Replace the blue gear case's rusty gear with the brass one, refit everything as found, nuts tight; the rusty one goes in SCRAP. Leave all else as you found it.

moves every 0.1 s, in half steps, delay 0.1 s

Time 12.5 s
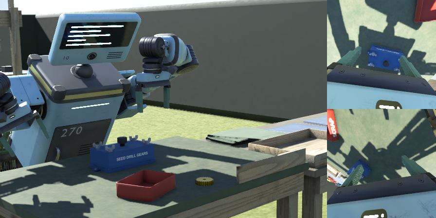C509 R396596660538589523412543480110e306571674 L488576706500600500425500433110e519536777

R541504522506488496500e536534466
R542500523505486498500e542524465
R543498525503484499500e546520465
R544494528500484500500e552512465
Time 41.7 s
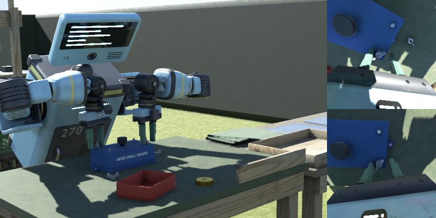C509 R435608713501600500445501417044e382553656 L484609726499600500561500579044e533565785

R459500480e447500490 L540500517
R474500463 L529500536
R497500456 L508500544
R522502459 L482500542e506492521
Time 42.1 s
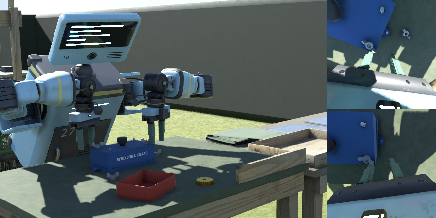C509 R429608708501600501445501416044e373554654 L490609731500600500561501579044e536565792

R539500470 L462500533
R548500483 L453500519
R545500504 L454500498
R534500530 L465500472
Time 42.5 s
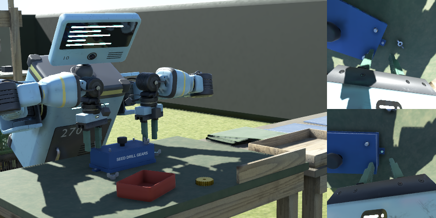C509 R438608703500600501445501416044e378556654 L481608736500600500561500579043e536564791

R515500543 L484500459
R490498544 L508500457
R467498535e496486503 L529500463
R456500527 L542498469
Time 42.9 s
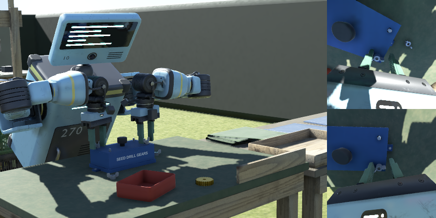C509 R438608711500600500445500417044e383554656 L481609728500600500561500579044e533564785

R454500509 L545498489
R460500481 L541500516
R475500464 L527500535e517498544
R497500456 L505500545e513496537
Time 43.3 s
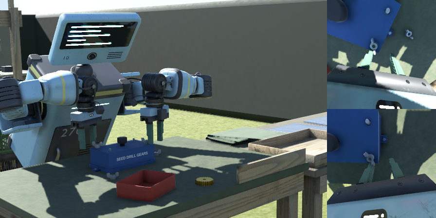C509 R429608709501600501445501416044e374554654 L490608729499600500561501579044e536565791

R521500457 L484500543e507492523
R537500465 L466500537
R544500482 L459500520
R545500508 L455502496
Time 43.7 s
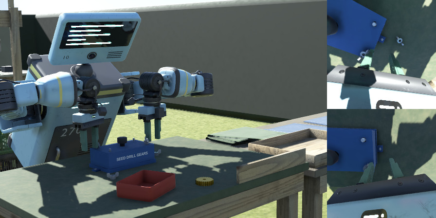C509 R436608702500600501445501416044e375556654 L484608736500600500561500579044e536564793

R534500530 L464500474
R516500541 L480500459
R494500544 L502500454
R472500540 L525500459
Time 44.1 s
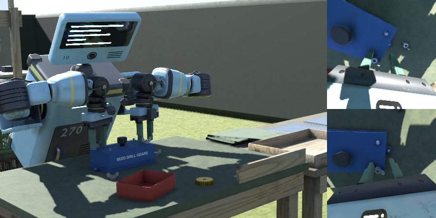C509 R439608710500600500445500417044e383554656 L480608729500600500561500579043e533564785

R460500527e487490500 L539498470
R459500511e476490499 L540498486
R486498502 L514500498
R527498500 L472500502
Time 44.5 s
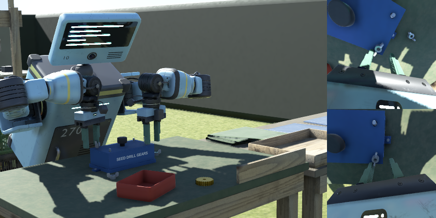C509 R433608713501600500445501417044e380553655 L486608725500600500561500579044e534565786

R542500500 L459500502
R525502499 L478500500
hold
hold
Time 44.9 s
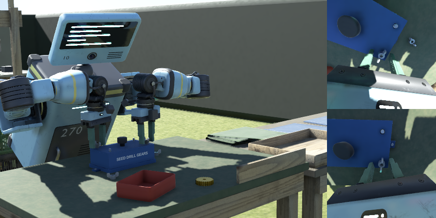C509 R438608713500600501445501417044e385553656 L481608725500600500561500579044e532564783

R500500500500500500460 L499500502500500500460
R500500500500500500460 L500500500500500500460
R500500500500500500462 L500500500500500500460
hold
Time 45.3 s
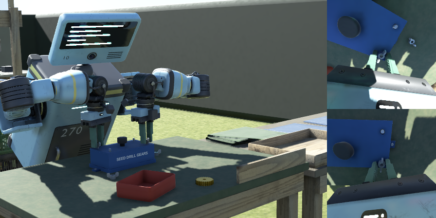C509 R438608713500600501445501417016e385553656 L481608726500600500561500579016e532564783

hold
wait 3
R500500500500480500500 L500500500500482500500e499488502
R500502500500458500500 L500502500500458500500
R500502500501430498500 L500502500501428498500
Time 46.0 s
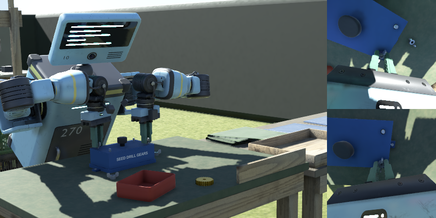C509 R438608713500600500454500411016e385554656 L481608726500600500553500585016e532563783

R500502500501406498500 L500502500501406498500
R500502500501396498500e504518497 L500500500500396500500e500486504
R500502500501394498500 L500500500500394500500
R500502500501394498500 L500500500500394500500
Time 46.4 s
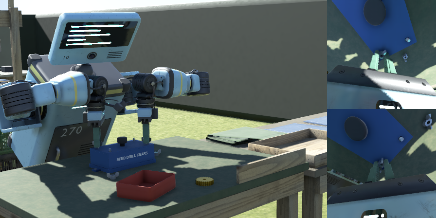C509 R438608713500600500511500401016e386557656 L481608726500600500496500600016e532561784

R500502500501392498500 L500500500500394500500e498484504
R500502500501392498500e502518496 L500500500501394498500
R500502500501394498500 L500500500501394498500
R500502500501394498500 L500500500500394500500
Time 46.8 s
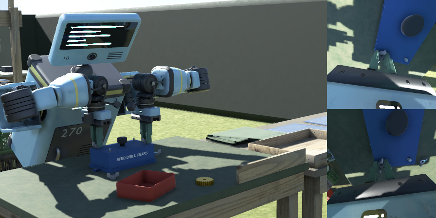C509 R438608713500600500585500448016e387562655 L481608726500600500419500559016e532557784

R497502501501394498500e501516498 L500500500498394499500
R498502499501394498500 L500500500498394499500
R498502499501402498500 L500500500500402500500e496482503
R500496500500438500500 L500496500500438500500
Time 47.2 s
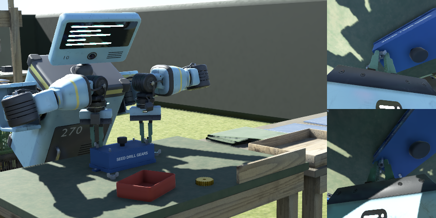C509 R438608713500600500599500515016e388565655 L481608726500600500400500493016e531555785

R500492500500478500500 L500490500500478500500
R498492499500496500500
hold
R499500502
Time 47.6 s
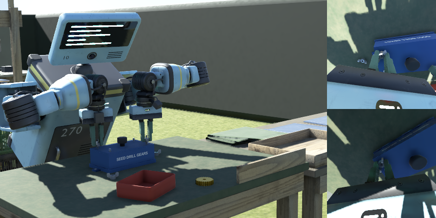C509 R438607713500600500591500542016e388566655 L481607726500600500406500466016e531552785

hold
R500498500 L500498500
R498488499500502500500 L500488500500502500500
R495476496500508500500 L505478498500508500500
R485476481500528500500 L521476493500528500500
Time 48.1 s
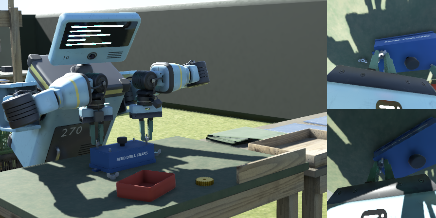C509 R438604713500600500592500539016e388564655 L481604725500600500405500468016e531552785

R472482462500552500500 L540482486500550500500
R458492444502568501500 L561492480500568500500
R450502434501576503500e402498486 L571504477500580500500e511520514
R454520440499580502500e409504491 L566522479500584500500e509524509
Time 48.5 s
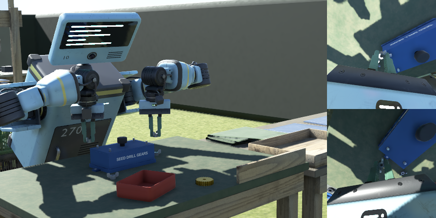C509 R430602702500600501600500492016e371563652 L493602721500600500401500516016e533555788

R463538453499580502500e427518496 L554542484501584498500e510532507
R472564466499578502500e445530498 L539564488498580499500e510540503
R482584478499572502500e459536498 L524582492500572500500
R492580489499552502500 L512578497500550500500
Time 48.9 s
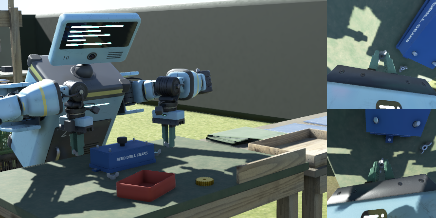C509 R423615694500600500579500438016e358569651 L502616719500600500427500568016e535563789

R497566496500528500500 L505562498500526500500
R498544499500510500500 L500540500
R498526499500502500500 L498524499498502499500
R500514500 L500514500
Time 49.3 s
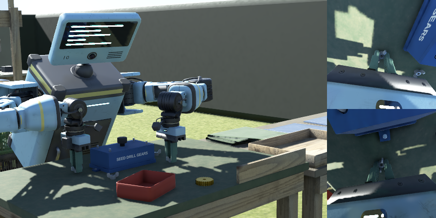C509 R423626693500600501570500429016e357575651 L503626718500600500436500577016e535569789

R502512501 L500510500500500500500
L500506500
hold
hold
R500506500500500500513 L500502500500500500513
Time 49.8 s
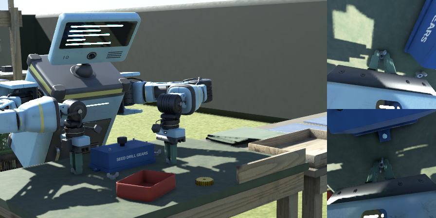C509 R423626693500600500570500429016e357575651 L503627718500600500436500577016e535569789

R499502502500500500518 L500502500500500500518
hold
hold
hold
R501496498 L500498500
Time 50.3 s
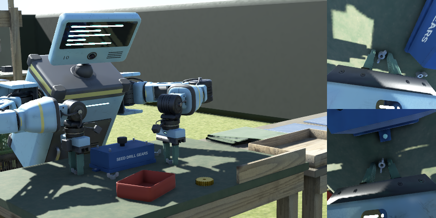C509 R423627693500600500570500429034e357575651 L503627719500600500436500577034e536570789

R500486500 L500492500
R500470500 L500484500
R502444501500506500500 L500472500
R504424502500514500530 L500462500500500500538
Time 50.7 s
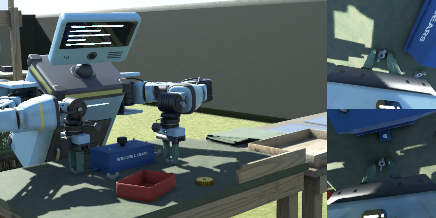C509 R423622693500600500570500428034e357572651 L503624718500600500436500577034e535568789

R506410505502532501500e514448503 L499450502
R512408508502552501500e520440505 L500442504e499484502
R522418515499562502500e537444507 L499438511e501466507
R533436523501566503500e543448508 L499440515e501458512
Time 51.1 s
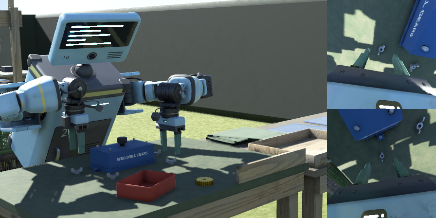C509 R425603694501600500546500411064e362560652 L503613719500600500436500577072e535563790

R542462532502568501500 L498450523500498500500
R551482536500566500500 L496460527
R565496545499566502500 L495474533
R576500555499568502500 L496486540502498501500
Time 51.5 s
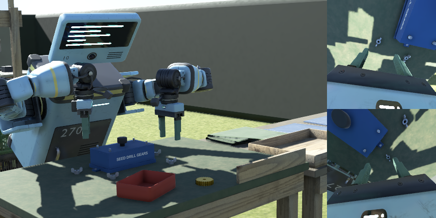C509 R435595702500600500497500400064e377552655 L502603724500600499435501576072e536558795

R583500558500568500500 L496494549
R581500557500566500500e586468537 L493498556
R571510550502566501500e575474538 L492500563
R558522541500562500500 L491500565500498500500
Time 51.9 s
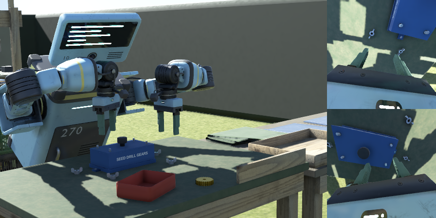C509 R452596714499600500449500414064e396545663 L501601736500600500434500576072e538558805

R540538528500546500500 L493500556
R524548518501526498500 L494502548
R512544508501512498500 L495500538e501494534
R502532501 L496500527
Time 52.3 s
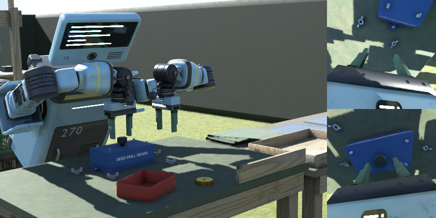C509 R460603720500600500426500432064e403547666 L500601747500600500434500575072e539559812

R498518499 L497500516
R498510499500498500460 L500500509
R500504500500500500460 L500500504
R500502500500500500460
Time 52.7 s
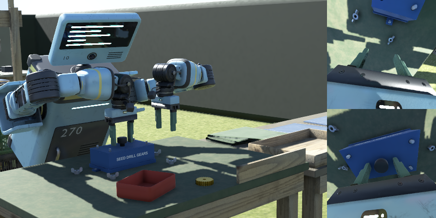C509 R460608720500600500426500433060e404549666 L499601751500600500434500575072e539558816

R500500500500500500460 L499500502
R500500500500500500490
R500500500500500500490
R500500500500500500490
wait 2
R500492500
R499484502
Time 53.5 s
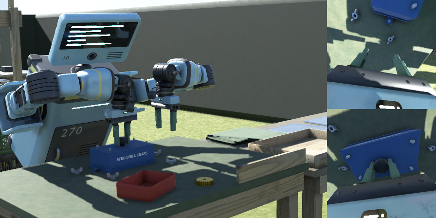C509 R460608720500600500425500433035e404549666 L499601751500600500434500575072e539558817

R499474502
R500466500
R501444498
R501426498e488460510
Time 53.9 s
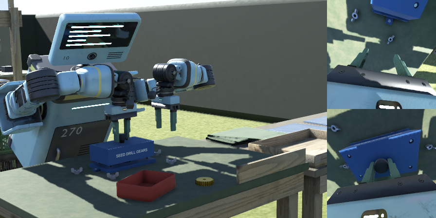C509 R460603720500600500425500433035e403546666 L499601751500600500434500575072e539558817

R500422500e488462510
R496430498e488470507
R484448483e471478495
R466468466e453488482
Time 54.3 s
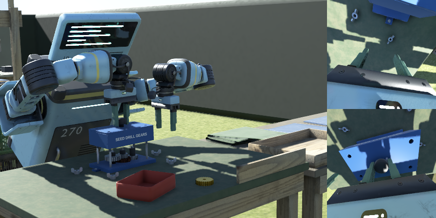C509 R459588719500600500425500433035e399539668 L499601751500600500434500575072e539558817

R445482449e432504467
R429492435e413514460 L496500498
R424498428e401518461 L487500489
R422498427500500500500e399522466 L473500478
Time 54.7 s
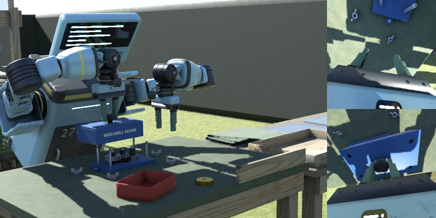C509 R446585707500600500425500434035e382541660 L499601751500600500434500575072e539558815

R422498427e397524474 L454500462
R420496426 L436500449
R420496426 L425500439
R424496428 L420500435
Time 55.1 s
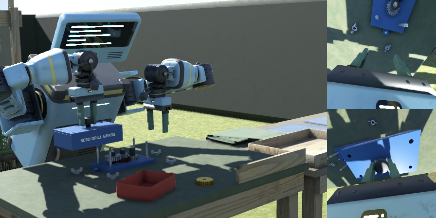C509 R429585691500600501425501433035e359548655 L487601742500600500434500575072e536555798

R428498432 L419502434e461484401
R434498439 L420502435e452480406
R451496454 L425500439
R470494470 L432500447
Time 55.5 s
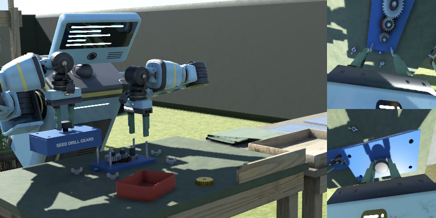C509 R414585676500600501425500433035e342554656 L469602727500600501434500575072e526551777

R485496484 L452502461
R495496493 L470500474
L484500488
L492500494
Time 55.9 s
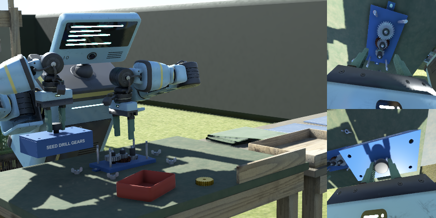C509 R411585673500600501425500434035e339555657 L460602720500600501434500575072e521551769

hold
hold
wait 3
R499494502 L501498503
hold
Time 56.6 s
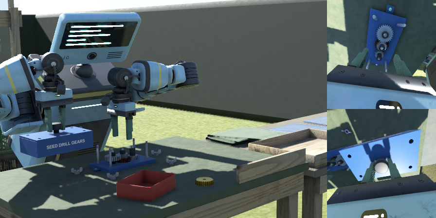C509 R411585673500600501425500434035e339555657 L459602719500600500434500575072e520551768

L499500502
hold
hold
L489504490
L475510479
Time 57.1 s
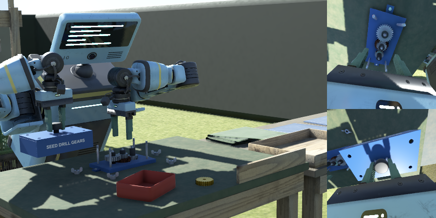C509 R411585673500600501425500434035e339555657 L459602719500600500434500575072e520551768

L464522469
L460536467e466510461
L473552478
L489560490
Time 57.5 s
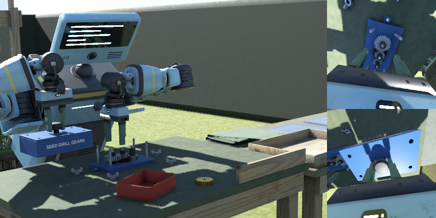C509 R411585673500600501425500434035e339555657 L451608713500600500434500575072e513554759

R501496503 L498554499
L499540502
L499522502
L500510500
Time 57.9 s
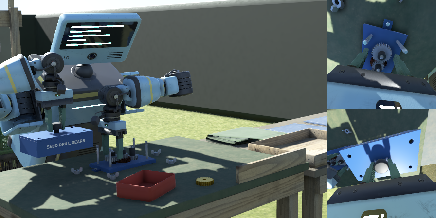C509 R411585673500600500425500434035e339555657 L450619712500600500434500575072e513560758

hold
hold
L500500500500500500460
L500500500500500500460
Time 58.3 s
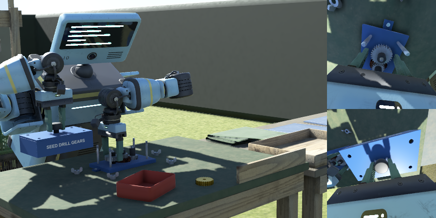C509 R411585673500600501425500434035e339555657 L450619712500600500434500575072e513560758

L500500500500500500460
L499500502500500500460
L499500502500500500490
L499500502500500500490
L500500500500500500490
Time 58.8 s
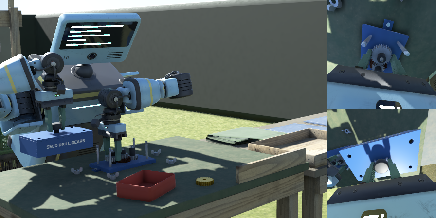C509 R411585673500600501425500434035e339555657 L450620712500600500434500575052e513560758

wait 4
L499486502
L499468502
L500444500e497462507
L504430497e496456509
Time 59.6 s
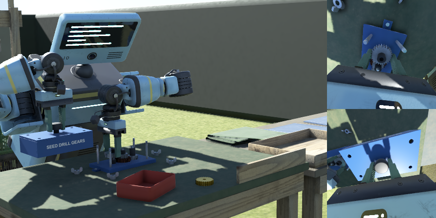C509 R411585673500600501425500434035e339555657 L450613712500600500434500575052e513556759

L512438488
L523458476
L539478461
L551492445
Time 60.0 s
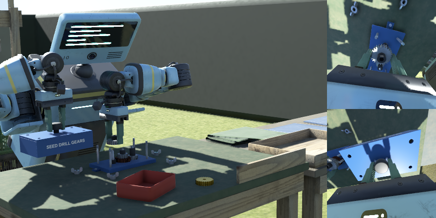C509 R411585673500600500425500434035e339555657 L454604708500600501434499575052e512552760

L560498436
L563504435
L554516444e492510489
L541534457
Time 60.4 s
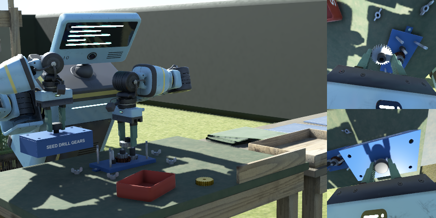C509 R411585673500600501425500434035e339555657 L468605693500600501434499575052e511555758

L527556471
L518574482
L509572491
L503560499
